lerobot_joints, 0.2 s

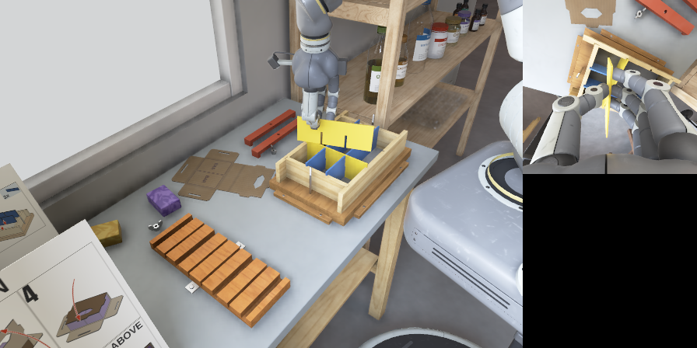R joints -50 22 -46 122 4 49 34, 504 51 192, 4 -7 -100, 59 -80 8, 0, tips 0 -12 175, 30 10 178, 0 10 178, -30 10 178. Torso joints 805. Camera -114 569 675, 67 -39 -62, -55 -84 -6
{"j1.pos": -50.0, "j2.pos": 21.6, "j3.pos": -46.4, "j4.pos": 121.9, "j5.pos": 4.1, "j6.pos": 48.7, "j7.pos": 34.5, "grip.pos": 0, "thumb_x.pos": 0.0, "thumb_y.pos": -11.7, "thumb_z.pos": 174.9, "index_x.pos": 30.3, "index_y.pos": 10.1, "index_z.pos": 177.6, "middle_x.pos": 0.0, "middle_y.pos": 9.9, "middle_z.pos": 177.5, "ring_x.pos": -30.3, "ring_y.pos": 9.6, "ring_z.pos": 178.0, "t1.pos": 804.8}

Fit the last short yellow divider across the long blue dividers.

{"j1.pos": -43.7, "j2.pos": 24.5, "j3.pos": -47.7, "j4.pos": 119.1, "j5.pos": 6.4, "j6.pos": 50.8, "j7.pos": 34.6, "grip.pos": 0, "thumb_x.pos": 0.0, "thumb_y.pos": 4.9, "thumb_z.pos": 166.8, "index_x.pos": 30.3, "index_y.pos": 2.1, "index_z.pos": 174.7, "middle_x.pos": 0.0, "middle_y.pos": 1.2, "middle_z.pos": 174.0, "ring_x.pos": -30.3, "ring_y.pos": -0.2, "ring_z.pos": 174.3, "t1.pos": 804.8}
